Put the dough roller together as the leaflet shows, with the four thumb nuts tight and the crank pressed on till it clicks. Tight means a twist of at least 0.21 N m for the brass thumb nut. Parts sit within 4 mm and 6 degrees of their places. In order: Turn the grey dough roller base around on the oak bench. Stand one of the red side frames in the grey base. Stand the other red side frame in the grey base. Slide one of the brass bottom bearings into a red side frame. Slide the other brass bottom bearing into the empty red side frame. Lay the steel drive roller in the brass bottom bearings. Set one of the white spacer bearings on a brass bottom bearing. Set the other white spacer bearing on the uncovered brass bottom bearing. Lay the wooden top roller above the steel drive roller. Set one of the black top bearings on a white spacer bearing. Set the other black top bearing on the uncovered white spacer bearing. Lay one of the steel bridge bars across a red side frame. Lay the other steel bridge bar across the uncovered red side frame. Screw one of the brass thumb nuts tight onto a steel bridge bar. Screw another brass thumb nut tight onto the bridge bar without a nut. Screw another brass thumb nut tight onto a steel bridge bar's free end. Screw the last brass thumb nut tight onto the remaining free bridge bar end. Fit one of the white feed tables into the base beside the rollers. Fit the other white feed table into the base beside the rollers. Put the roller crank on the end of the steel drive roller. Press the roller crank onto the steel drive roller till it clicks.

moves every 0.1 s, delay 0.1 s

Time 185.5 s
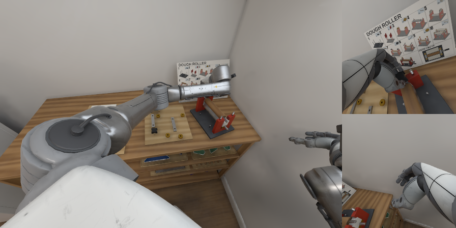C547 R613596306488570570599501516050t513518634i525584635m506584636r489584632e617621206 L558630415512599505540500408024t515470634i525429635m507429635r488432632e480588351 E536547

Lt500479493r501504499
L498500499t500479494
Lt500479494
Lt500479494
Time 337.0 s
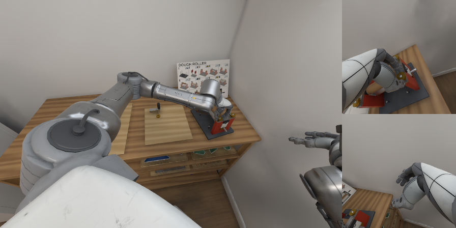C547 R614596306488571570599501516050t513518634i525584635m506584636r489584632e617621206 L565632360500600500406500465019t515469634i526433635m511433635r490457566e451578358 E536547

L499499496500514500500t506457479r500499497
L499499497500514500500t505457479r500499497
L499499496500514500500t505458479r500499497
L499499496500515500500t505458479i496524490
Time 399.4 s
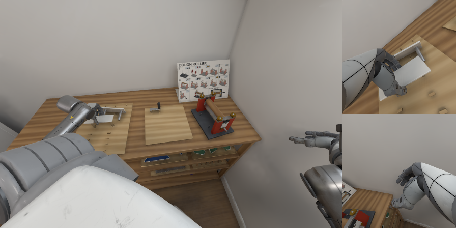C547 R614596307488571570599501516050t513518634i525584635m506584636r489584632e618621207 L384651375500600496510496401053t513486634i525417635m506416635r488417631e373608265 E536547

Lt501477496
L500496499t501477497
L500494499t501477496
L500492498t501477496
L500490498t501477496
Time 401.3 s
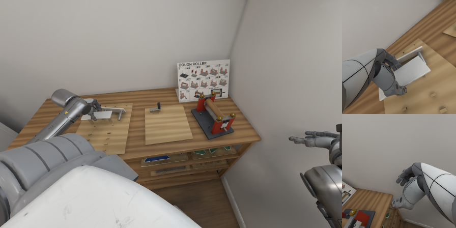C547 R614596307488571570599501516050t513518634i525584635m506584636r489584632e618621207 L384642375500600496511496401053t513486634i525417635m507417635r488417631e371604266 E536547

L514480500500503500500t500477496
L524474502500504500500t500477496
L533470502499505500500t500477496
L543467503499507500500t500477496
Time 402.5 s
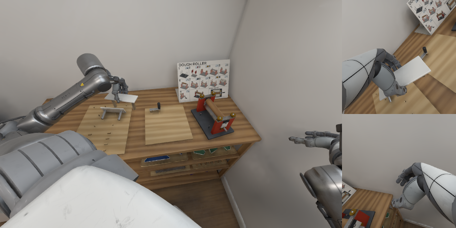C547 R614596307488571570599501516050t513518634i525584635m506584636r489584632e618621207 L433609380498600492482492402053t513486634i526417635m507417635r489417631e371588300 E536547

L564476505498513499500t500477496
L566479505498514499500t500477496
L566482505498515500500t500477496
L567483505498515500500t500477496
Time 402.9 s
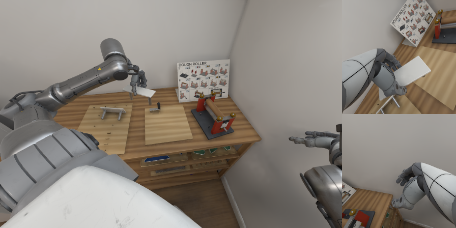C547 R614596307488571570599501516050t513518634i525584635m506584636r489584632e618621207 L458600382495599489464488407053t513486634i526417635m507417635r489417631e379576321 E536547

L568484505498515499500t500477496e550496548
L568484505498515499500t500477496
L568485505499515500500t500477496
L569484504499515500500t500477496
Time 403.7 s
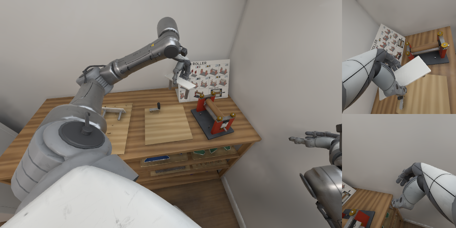C547 R614596307488571570599501516050t513518634i525584635m506584636r489584632e618621207 L515588388486598487429481433053t513486634i526417635m507417635r489417631e430572357 E536547

L567503504499513500500t500477496
L565510504499511500500t500477496
L564516503500511500500t500477496
L563522503500510500500t500477496
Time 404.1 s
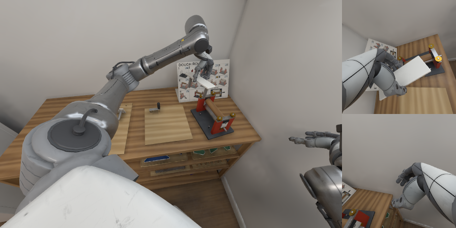C547 R614596307488571570599501516050t513518634i525584635m506584636r489584632e617620206 L538590390482598487419478445053t513486634i526417635m507417635r489417631e449572360 E536547

L562527504501510500500t500477496
L561530504501509500500t500477496m499508498
L559531503501509500500t500477496
L554533502500508500500t500477496
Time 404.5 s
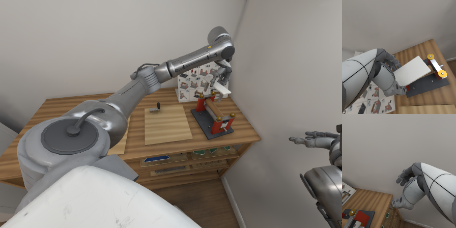C547 R614596306488571570599501516050t513518634i525584635m506584636r489584632e617621206 L563601393479597489413476457053t513486634i526417635m507417635r489417631e473573358 E536547

L548535502500507500500t500477496
L539538502501506500500t500477496
L529540501501505500500t500477496
L516541499t500477496i498512498m500508498
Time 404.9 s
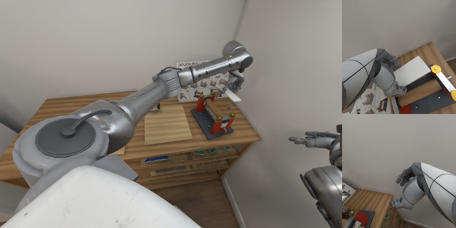C547 R613596306488571570599501516050t513518634i525584635m506584636r489584632e617621206 L583615395476597490409474466052t513486634i526417635m506417635r489417631e494573351 E536547

L506541498501502499500t500477496
L497539497t500477496
L492534496t500477496
L490526496t499477496
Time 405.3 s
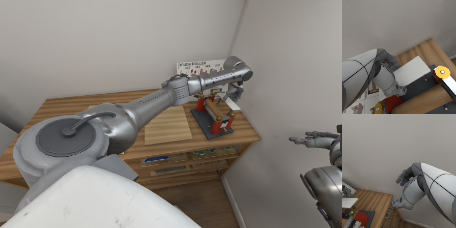C547 R613596306488570570599501516050t513518634i525584635m506584636r489584632e617621206 L587632395476597491408474470053t513486634i525417635m506417635r488417631e500578347 E536547

L491518496t499477496
L493511497t499477496
L495506497t499477496
Lt499477496
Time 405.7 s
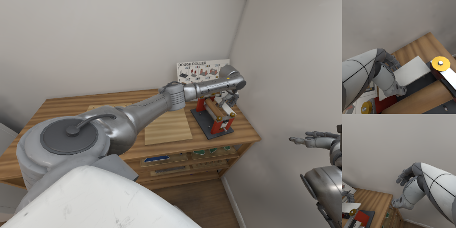C547 R613596306488570570599501516050t513518634i525584635m506584636r489584632e617621206 L584641393476597492408475469053t513486634i525417635m506417635r488417631e497584346 E536547

Lt499477496
L498498499t499477496
Lt499477496
Lt499477496
L498499499t499477496
L498501500t499477496
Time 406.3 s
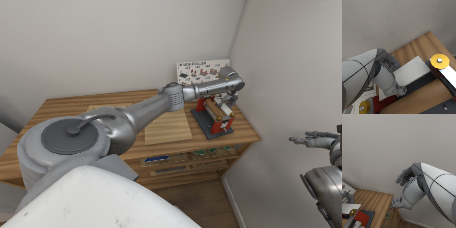C547 R613596306488570570599501516050t513518634i525584635m506584636r489584632e617621206 L584642393476597492408475469053t513486634i525417635m506417635r488417631e496585346 E536547

L498503500t499477496
L498504499t499477496
L498503498t498477496
L497503498t498477496
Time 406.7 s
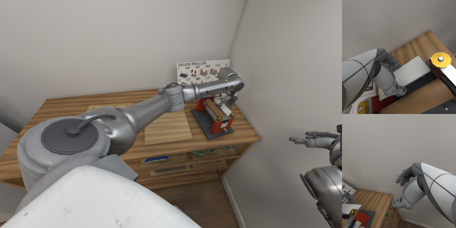C547 R613596306488570570599501516050t513518634i525584635m506584636r489584632e617621206 L583643394477597492408475469053t513486634i525417635m506417635r488417631e496586346 E536547

L497503498501500499500t498477496i500512498
L497503499t498477496
L497503499t498477496
L497503498500500499500t498477496
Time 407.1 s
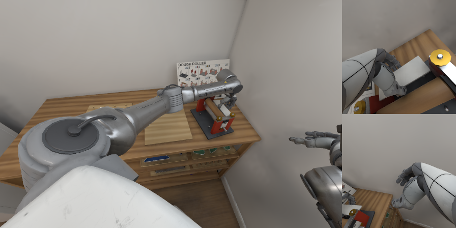C547 R613596306488570570599501516050t513518634i525584635m506584636r489584632e617621206 L583645394477597493408476469053t513486634i525417635m506417635r488417631e495587346 E536547

L498502498t498477496
Lt498476496m500507498
Lt498476496
Lt498476496
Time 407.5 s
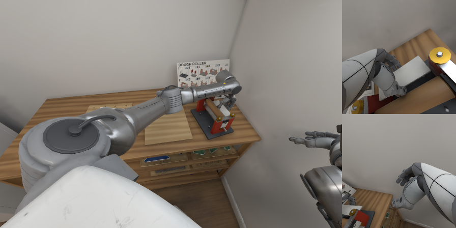C547 R614596307488570570599501516050t513518634i525584635m506584636r489584632e617621207 L583646394478597493408477469053t512487634i525418635m506418635r488417631e495588346 E536547

Lt498476496
L499500499500500500500t499487498i499506499m500504499r500501500
Lt500499500i500501500m500501500r500501500
L500500499t500501500i500499500m500499500r500499500
L500500500
L500499500t500499500i500498500m500498500r500498500
L500499500t500499500i500498500m500498500r500498500
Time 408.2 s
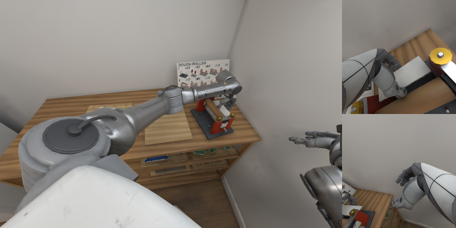C547 R614596307488570570599501516050t513518634i525584635m506584636r489584632e617621207 L583647394478597493408477469057t512491634i525417635m506417635r488417631e495588346 E536547

L500496499t500502500i500495500m500495500r500495500
L501492499i500493500m500494500r500493500
L501483500m500495500r500494500
L502473500t500499500
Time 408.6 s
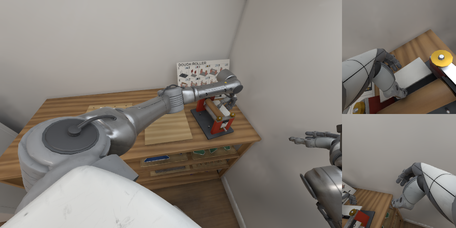C547 R613596306488570570599501516050t513518634i525584635m506584636r489584632e617621206 L584645394478597493408477469066t511493634i525411635m506411635r488410631e496587345 E536547

L502465500t500498500e504480506
L502462500t500497500
L501468501
L500483499
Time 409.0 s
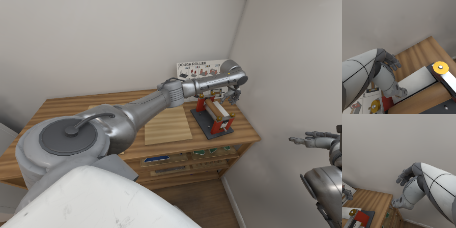C547 R613596306488570570599501516050t513518634i525584635m506584636r489584632e617621206 L585632394478597493408477469065t512491634i525409635m506409635r488408631e496581348 E536547

hold
hold
hold
hold
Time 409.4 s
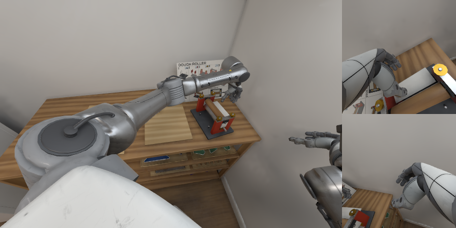C547 R613596306488570570599501516050t513518634i525584635m506584636r489584632e617621206 L586629394478597493408477469064t512490634i525409635m506409635r488408631e496579349 E536547

hold
L497499499
L497499500
L497499500
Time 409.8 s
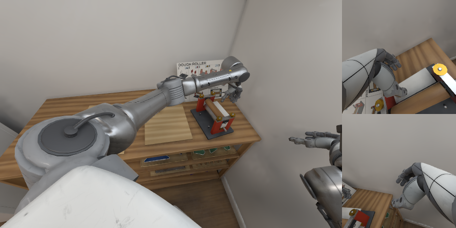C547 R613596306488570570599501516050t513518634i525584635m506584636r489584632e617621206 L585629394478597493408477469064t512490634i525409635m506409635r488408631e496579349 E536547

hold
hold
L482495499499504501500t500498500i500502500m500501500r500501500
L465491500499508501500t501495500i500505500m500504500r500505500
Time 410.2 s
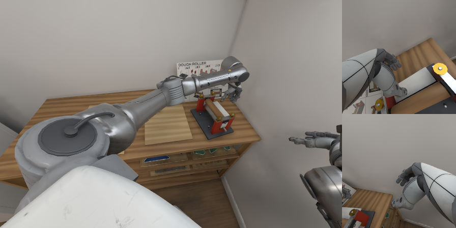C547 R613596306488570570599501516050t513518634i525584635m506584636r489584632e617621206 L585629394478597493408477469064t512490634i525409635m506409635r488408631e496579349 E536547

L448487502498512502500t501492500i500508500m500508500r500508500
L438485503497515502500t502490500i500510500m500510500r500510500
L434484503497516503500t502489500i500511500m500510500r500510500
L434485502497516503500t502490500i500511500m500510500r500511500
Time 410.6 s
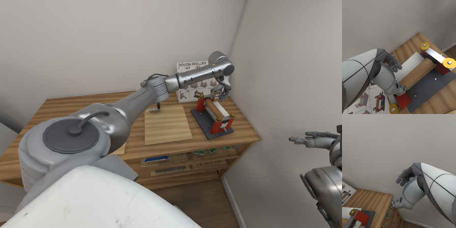C547 R613596306488570570599501516050t513518634i525584635m506584636r489584632e617621206 L561624395474596496404473489041t514478634i525421635m506421635r488420631e473581356 E536547

L435485501496516503500t501492500i500504500m500504500r500505500
L435486502496516503500t500498500i500503500m500504500r500504500
L435490502496517504500t500498500
L435495502496519504500i499501500m500500501
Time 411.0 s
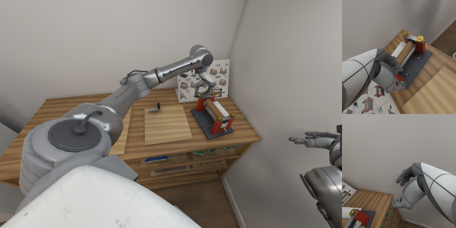C547 R614596306488570570599501516050t513518634i525584635m506584636r489584632e617621206 L538619396470595498405470509029t515472634i525427635m506426635r488426631e457579358 E536547

L435500501495520504500t500492498i499505499m500502499e463490501
L434503501495521504500t500499500i500501500m500501500
L434505501496522505500t500497500i500502500m500502500
L434507501496522505500t500491498i500505499m500503499
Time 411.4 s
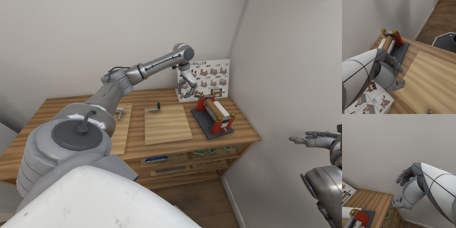C547 R614596307488570570599501516050t513518634i525584635m506584636r489584632e618620206 L511619397465594502413467537023t516468633i525430635m506428635r488427631e440576358 E536547

L434507501496522504500t500501500i500499500m500500501
L434507501496522504500t499505501i500497501m500499501
L434507501496522505500e471488493
L434508501496522505500e472481494
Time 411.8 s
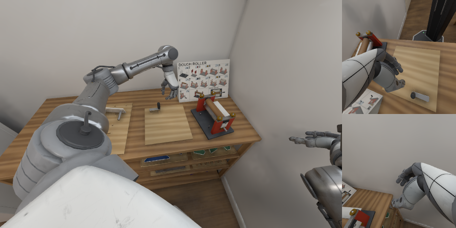C547 R614596307488570570599501516050t513518634i525584635m506584636r489584632e618620207 L485623398462592510431465564024t515469634i525429635m506429636r488427631e425573355 E536547

L435507501496521504500e473482493
L435507500496521504500e474482492
L438508500496520504500e477482492
L441510500497518504500e479487491
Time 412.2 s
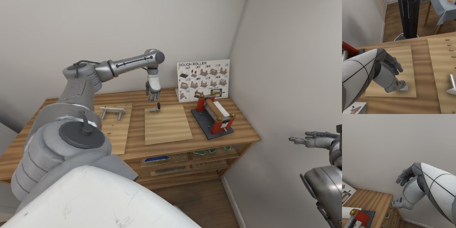C547 R614596307488570570599501516050t513518634i525584635m506584636r489584632e618621206 L458626399462591516455466583025t515470634i525429636m506428636r488427631e412566351 E536547

L447512501498515503500e482493491
L450514501498512503500
L453516500498511503500
L455516500498510502500
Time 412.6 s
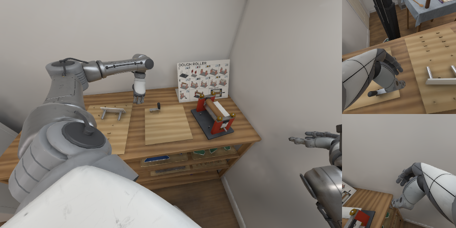C547 R614596307488570570599501516050t513518634i525584635m506584636r489584632e618621206 L436632400462590521474468591025t515470634i525429636m506428636r488427631e403561347 E536547

L457516500499510502500
L457515500499509502500
L456516499499509502500
L455516500499510502500
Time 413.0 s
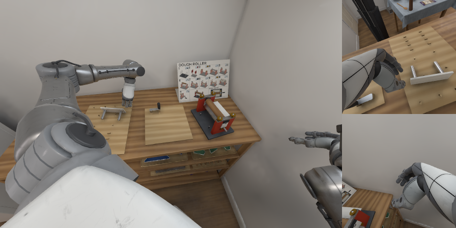C547 R614596307488570570599501516050t513518634i525584635m506584636r489584632e618621206 L418639401463590524488470595025t515470634i525429636m506428636r488427631e398561343 E536547

L456516500499510502500
L458515500499509502500
L463513499499508502500
L470510499499507501500
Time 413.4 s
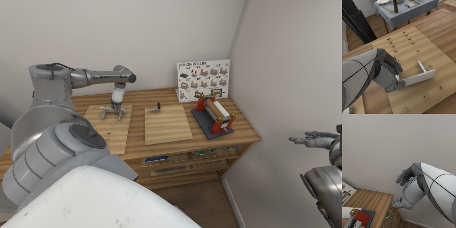C547 R614596307488570570599501516050t513518634i525584635m506584636r489584632e618621206 L400647401464590527502472596025t515470634i525429636m506428636r488427631e393561339 E536547

L483505499500504501500
hold
hold
hold
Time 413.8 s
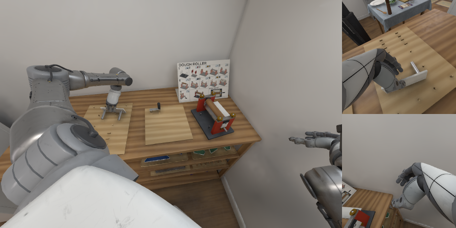C547 R614596307488571570599501516050t513518634i525584635m506584636r489584632e618621206 L394649401465589528507472596025t515470634i525429636m506428636r488427631e392562338 E536547

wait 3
L501498498
L502498498
hold
hold
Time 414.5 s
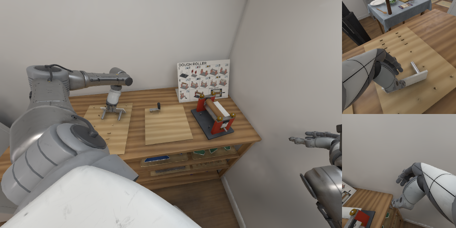C547 R614596307488571570599501516050t513518634i525584635m506584636r489584632e618621206 L395649401465589528507472596025t515470634i525429636m506428636r488427631e392562338 E536547

hold
L497507501
L494515503
L493520504
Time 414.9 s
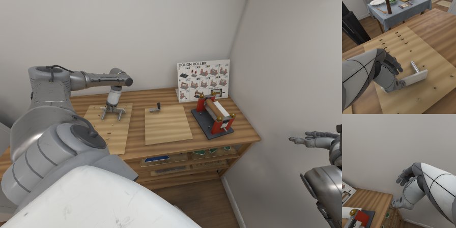C547 R614596307488570570599501516050t513518634i525584635m506584636r489584632e618621206 L394651402465589528507473596025t515470634i525429636m506428636r488427631e392563338 E536547

L493519505
L494515504
L496510502
L498504500
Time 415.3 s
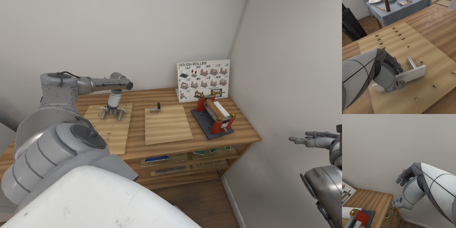C547 R614596307488571570599501516050t513518634i525584635m506584636r489584632e618621206 L391659404465589528506473596025t515470634i525429636m506428636r488427631e395569339 E536547

hold
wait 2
L500499499500500501500t500497501i500504500m500504500r500503500
Lt501495501i500506500m500506500r500505500
Lt501495500i500506500m500506500r500505500
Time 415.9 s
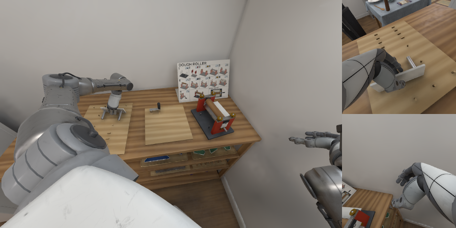C547 R614596307488571570599501516050t513518634i525584635m506584636r489584632e618621206 L391660404465589528507473596024t515470634i525429636m506429636r488428631e396571340 E536547

Lt501494500i500506500m500506500r500505500
L499498498t501494500i500506500m500506500r500505500
Lt501495500i500506500m500506500r500505500
Lt501494500i500506500m500506500r500505500
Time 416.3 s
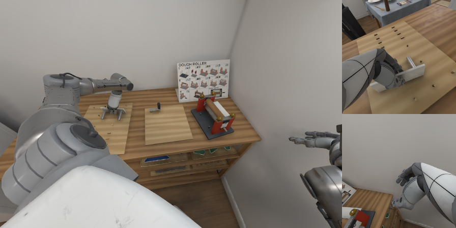C547 R614596307488571570599501516050t513518634i525584635m506584636r489584632e618621206 L391660404464589528507473596009t516463635i525438636m506438636r489435631e396571340 E536547

Lt500498499i500502499m500502499r500506500
Lt501487495i499506497m500503497r500507500
Lt503477491i498511495m500506496r500506500
L501496499t504470487i497515493m499508496r500505498
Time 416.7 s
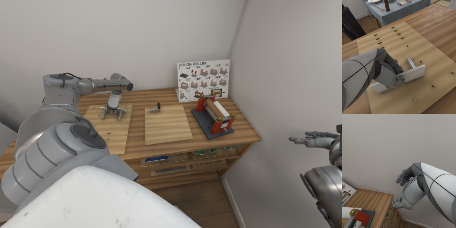C547 R614596307488571570599501516050t513518634i525584635m506584636r489584632e618621206 L390660404464589528507473596004t517461635i525441636m507440636r488441632e396571340 E536547

L501494499t503471487r500506497
L500491498t503472487i497516493
L500489498t503472488r501505498
L500486498t503473488r501504498
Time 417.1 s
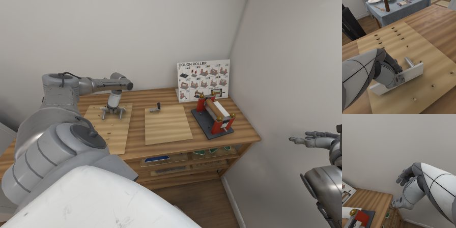C547 R614596307488571570599501516050t513518634i525584635m506584636r489584632e618621206 L391658404464589528507473596002t517459634i525440635m506441635r488443632e396570340 E536547

L501484498t503473488i497517493
L500482498t503473488
L501482499t503473488
L500482499t502473488
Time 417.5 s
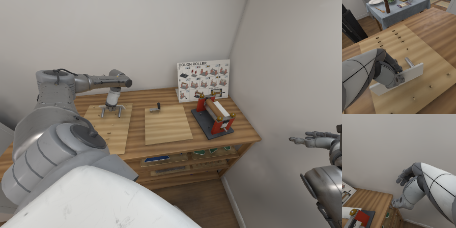C547 R614596307488571570599501516050t513518634i525584635m506584636r489584632e618621206 L391653404464589528507472596002t517459634i525440636m506441635r489443631e394566339 E536547

L500483498t502473488
L501489498t502473488
Lt502473488
L500498499t502473488
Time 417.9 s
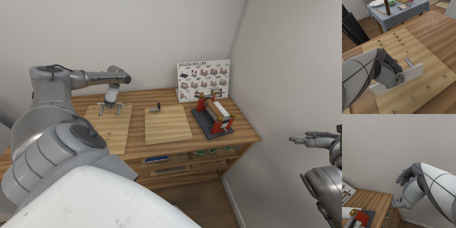C547 R614596307488571570599501516050t513518634i525584635m506584636r489584632e618621206 L391647404464589528507473596002t517459634i525440636m506441635r489443631e393562339 E536547

Lt502473488
Lt502473488
L502496498500501500500t502473488
L504493497501501500500t502473488
